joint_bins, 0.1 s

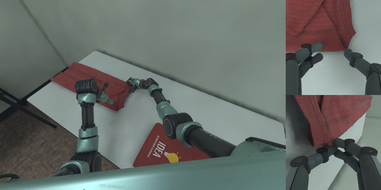R joints 35 -13 43 41 -39 -71, 710 38 51, 59 61 -54, 30 45 84, 0, tips 0 -4 141, 12 8 145, -12 7 144. L joints 14 -6 104 4 -102 58, 530 170 97, 25 -17 -95, -57 -82 0, 39, tips 0 28 146, 12 -28 147, -12 -27 146. Torso joints 718. Base. Head -6 54. Camera 126 -7 710, 58 -6 -81, -10 -100 0

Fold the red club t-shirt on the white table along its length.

128 127 128 126 130 131 0 128 128 128 128 128 128 128 128 128 128 128 128 128 128 128 78 128 128 128 128 128 128 128 128 128 128 127 126 128 128 128
